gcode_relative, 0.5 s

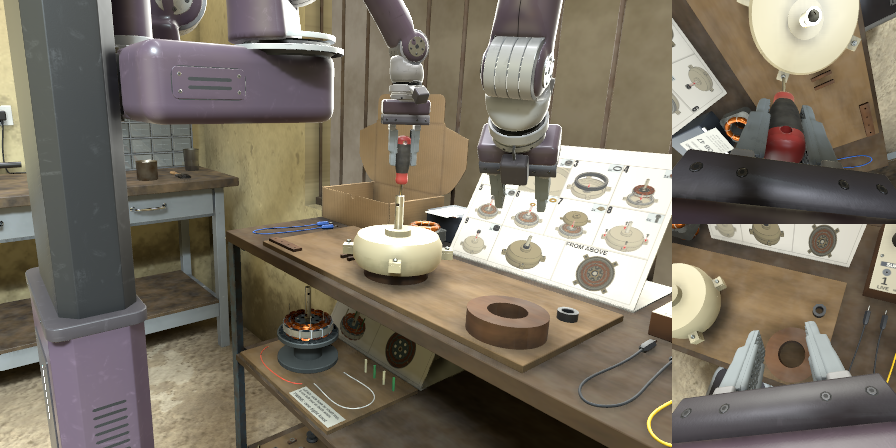R 388 -293 221, 58 28 -76, 45 -89 2, 46. L 491 62 234, -1 0 -100, -81 59 1, 32. Base. Camera -242 -705 352, 57 78 -24, 81 -59 1

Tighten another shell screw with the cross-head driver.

T2 G91 G1 X3.1 Y-0.5 Z0.0 A0.2 B-0.2 C63.1 S22.5
